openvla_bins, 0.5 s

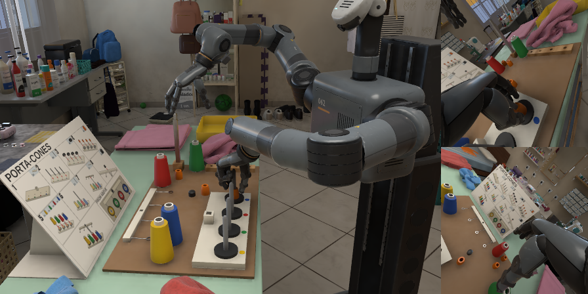R -97 -124 1259, 3 93 37, -95 15 -29, 96, tips 17 -13 122, 29 106 123, 6 107 125, -18 107 121. L 41 114 1189, 2 91 41, 77 25 -59, 32, tips 17 -21 124, 26 -69 125, 6 -70 124, -13 -42 58. Camera 623, -3 -93 -37

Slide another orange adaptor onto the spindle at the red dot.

128 128 128 128 128 128 255 128 128 128 128 128 128 128 128 128 128 128 128 105 64 121 126 123 126 91 128 125 128 128 129 128 128 128 128 128 129 132
